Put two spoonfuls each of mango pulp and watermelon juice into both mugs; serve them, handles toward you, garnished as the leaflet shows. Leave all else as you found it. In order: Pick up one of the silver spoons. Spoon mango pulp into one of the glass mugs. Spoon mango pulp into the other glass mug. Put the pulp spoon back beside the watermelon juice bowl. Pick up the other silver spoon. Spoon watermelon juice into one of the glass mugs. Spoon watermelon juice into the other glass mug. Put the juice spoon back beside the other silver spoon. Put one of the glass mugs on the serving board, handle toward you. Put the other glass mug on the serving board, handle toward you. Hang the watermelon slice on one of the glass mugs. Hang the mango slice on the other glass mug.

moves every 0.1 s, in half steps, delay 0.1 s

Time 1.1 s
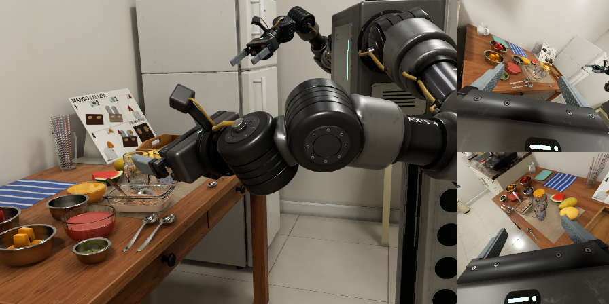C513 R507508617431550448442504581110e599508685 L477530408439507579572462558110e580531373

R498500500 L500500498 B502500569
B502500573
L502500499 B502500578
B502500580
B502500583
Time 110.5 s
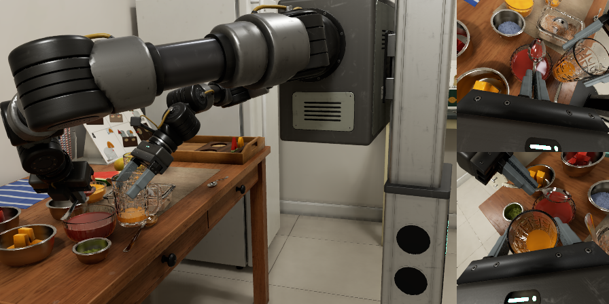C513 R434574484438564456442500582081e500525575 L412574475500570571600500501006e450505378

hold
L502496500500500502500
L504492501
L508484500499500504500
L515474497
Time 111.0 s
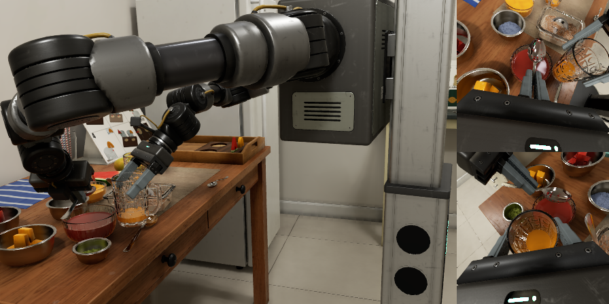C513 R434574484438564456442500582081e500525575 L412574475499570571600500501006e450505378

L524462495
L530452495
L540450495
L549456493500500498500
L559468493501500496500
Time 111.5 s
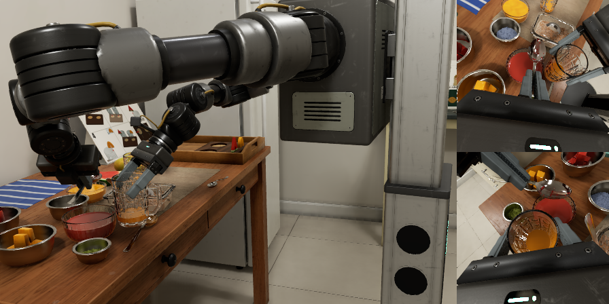C513 R434574484438564456442500582081e500525575 L418565474498571571600502501006e453501373

L563478492499502494500
L564488490499502494500
L560494491499500494500
L551498493
L540500495
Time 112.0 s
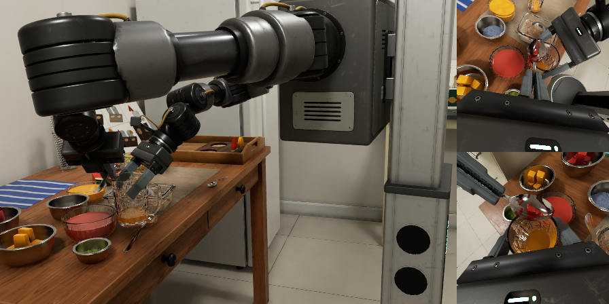C513 R434574484438564456442500582081e500525575 L433560472501571571600498501006e458500367

L524500495500502502500
L513500499500500502500
L506496501490496491500
L508490502481492477500
L505486503473488467500
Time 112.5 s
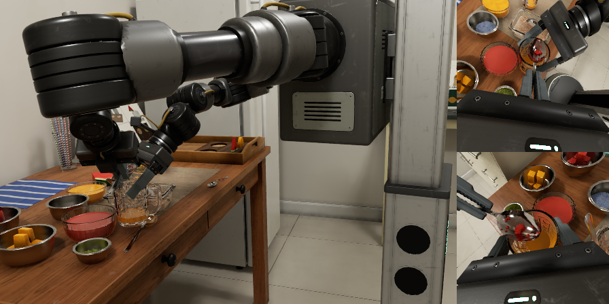C513 R434574484438564456442500582081e500525575 L438560471501571570600498501006e460499365

L507486506468486462500e451470560
L505486505468486462500
L505486505468488462500
L505486505468488462500
L502486509468486462500
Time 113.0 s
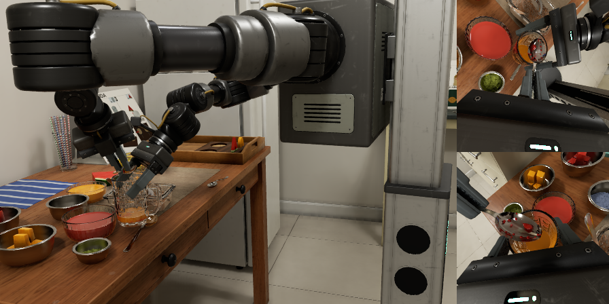C513 R434574484438564456442500582081e500526575 L440557472519584551593468517006e449494379

L500488510468486462500
L500488510467488464500e462472575
L502488509471488467500e473456574
L500490508474490469500e478454567
L499494504484492482500e489470540
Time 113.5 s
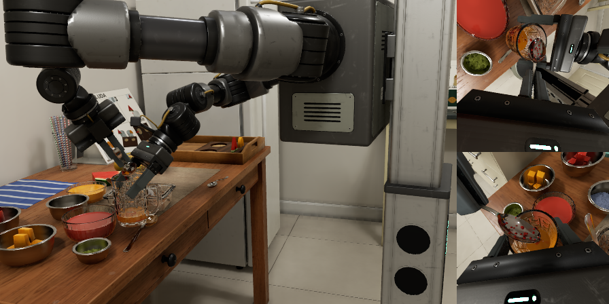C513 R434574484438564456442500582081e500525575 L440554474543585531576448538006e439486397

L500496502
hold
hold
hold
hold
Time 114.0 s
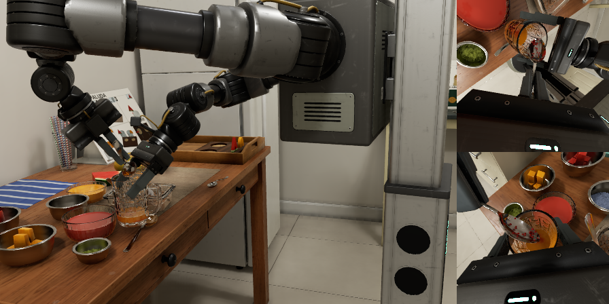C513 R434574484438564456442500582081e500525575 L440553474548583527570445545006e438483402

hold
hold
hold
hold
hold
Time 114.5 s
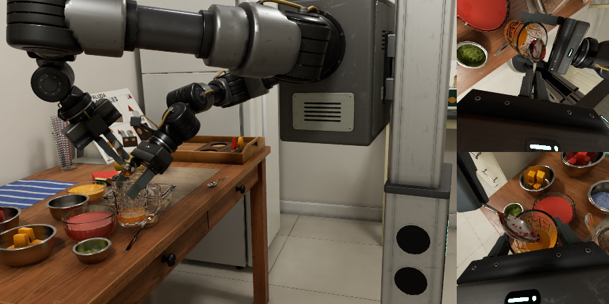C513 R434574484438564456442500582081e500525575 L440553474548583527571445545006e438483402

hold
hold
hold
hold
hold
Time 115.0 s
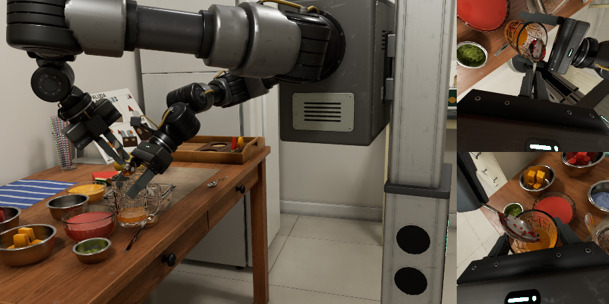C513 R434574484438564456442500582081e500525575 L440553474548583527571445545006e438483402

hold
hold
hold
hold
hold
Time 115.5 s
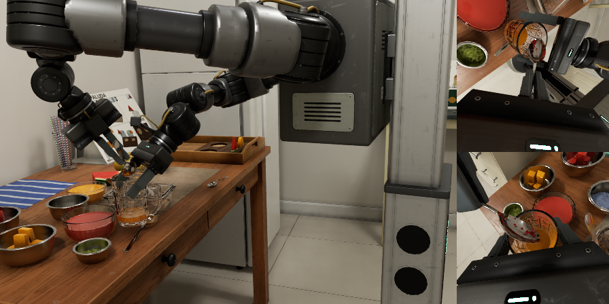C513 R434574484438564456442500582081e500525575 L440553474548583527571445545006e438483402

hold
hold
L499502498511508513500
L496506493524516528500
L492510490535520543500
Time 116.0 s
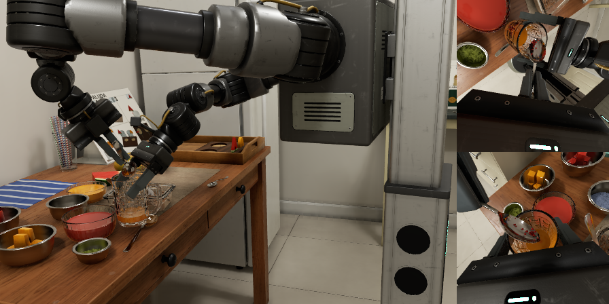C513 R434574484438564456442500582081e500525575 L439553474547584528573446542006e438483401

L490512489540522548500
L488512491542524551500
L481512494540524550500
L459510499530520546500
L438508502520514539500
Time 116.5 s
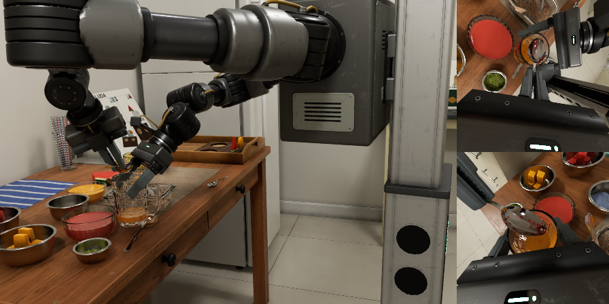C513 R434574484438564456442500582081e500525575 L436556472520585549595472511006e447489381

L419508506509510531500
L414514509502506525500e487496522
L424536511496504518500
L442560511491502514500
L462582512486502509500
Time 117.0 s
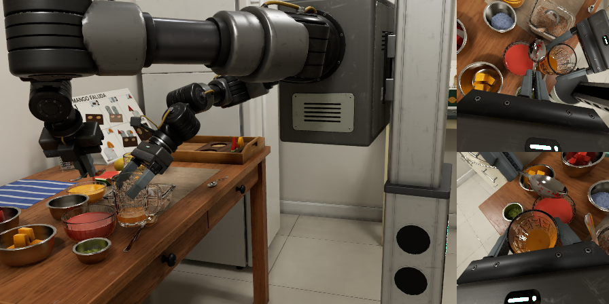C513 R434574484438564456442500582081e500526575 L418560474503584555600496501006e446491382

L481594512483500504500
L491586510485500501500
L496572507490498500500
L501556506
L502546509498500500500
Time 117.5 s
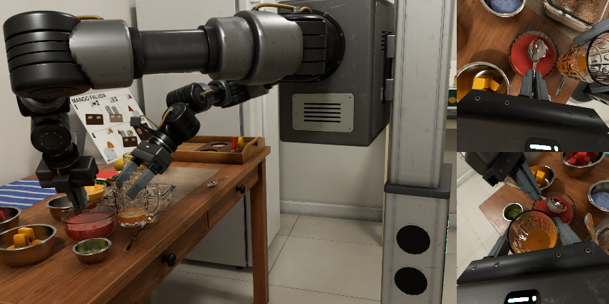C513 R434574484438564456442500582081e500526575 L412581476500589545600500500006e440497394

L501536513498500500500
L501528513
L502514511498500501500
hold
hold
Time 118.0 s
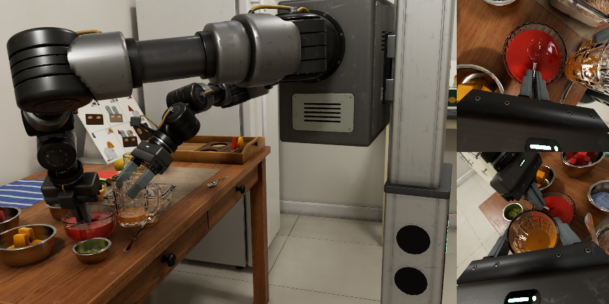C513 R434574484438564456442500582081e500526575 L412589479500590543600499501006e438502398

L500496500508500500500
L502490500546500498500
L501476496576500499500
L499450485559498501500e553522406
L498428483522500501500e525478454
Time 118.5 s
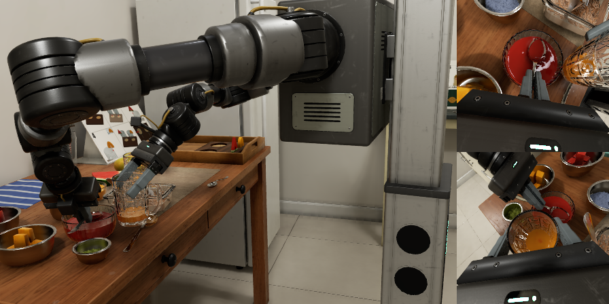C513 R434574485438564456442501582081e500526575 L412588479501577564600499500006e444507387

L501430488
L503450488
L503472488
L500488492500500500500
hold
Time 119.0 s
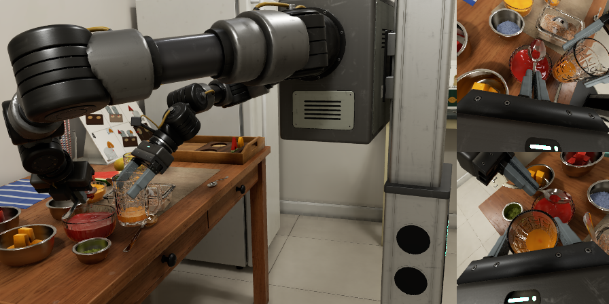C513 R434574485438564456442501582081e501525575 L412575476500571571600499500006e448502379

hold
hold
hold
hold
L502498499
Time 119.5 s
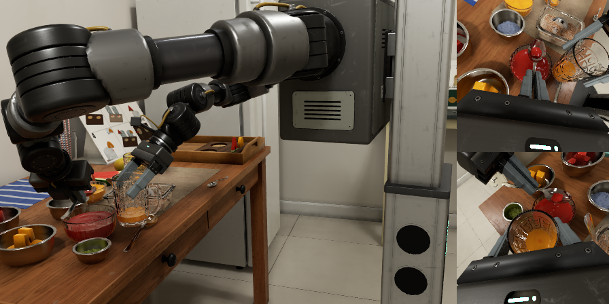C513 R434574484438564456442500582081e501525575 L412574475500571571600499500006e449502379

hold
hold
hold
hold
hold
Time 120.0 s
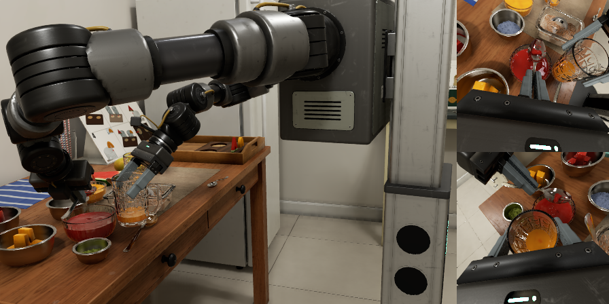C513 R434574484438564456442500582081e501525575 L412574475500571571600499500006e449502379

hold
hold
hold
hold
hold
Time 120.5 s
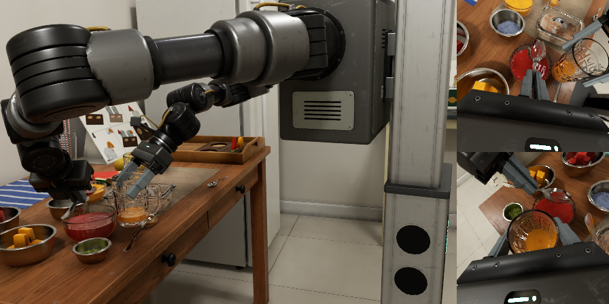C513 R434574484438564456442500582081e501525575 L412574475500571571600499500006e449502379

hold
hold
hold
hold
hold
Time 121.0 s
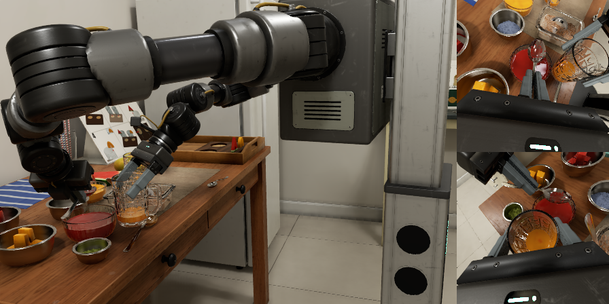C513 R434574484438564456442500582081e501525575 L412574475500571571600499500006e449502379

hold
hold
hold
L502496500500500502500
L504492499499498504500
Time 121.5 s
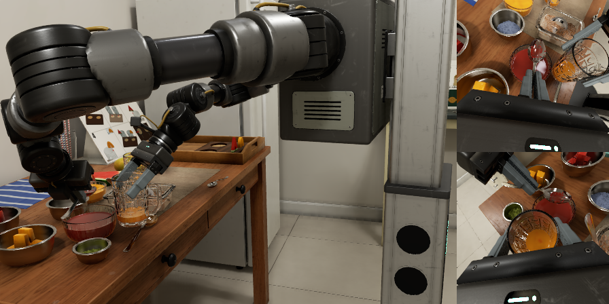C513 R434574484438564456442500582081e501525575 L412574475500571571600499500006e449502379

L509484498
L515474497501500502500
L523462497
L530454495
L540452495
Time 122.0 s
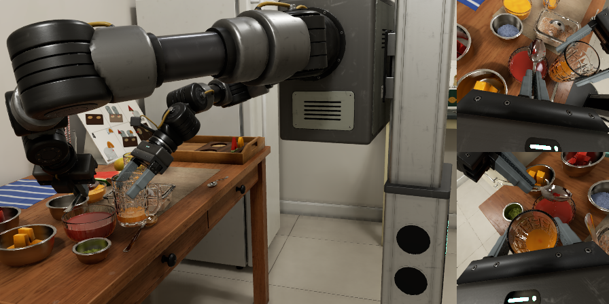C513 R434574484438564456442500582081e501525575 L415569475498571571600501501006e451500376

L549458493
L557468493499500498500
L562478490499500496500
L563488492499500494500
L560494491500502492500
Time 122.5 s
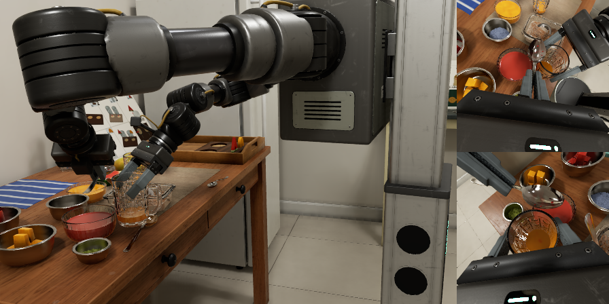C513 R434574484438564456442500582081e501525575 L427560473499571570600500501006e456498369

L549498493
L538500495
L525500498500500502500
L515498499
L506494499490496491500
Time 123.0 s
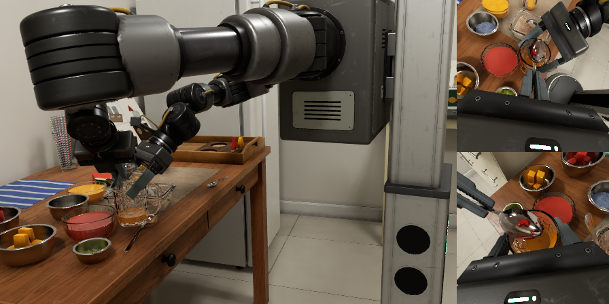C513 R434574484438564456442500582081e501525575 L438560471502571570600497500006e460498365

L506492501479490477500
L505488503473488467500e459470546
L507486506469488464500
L505486505468486462500
L505486505468486462500
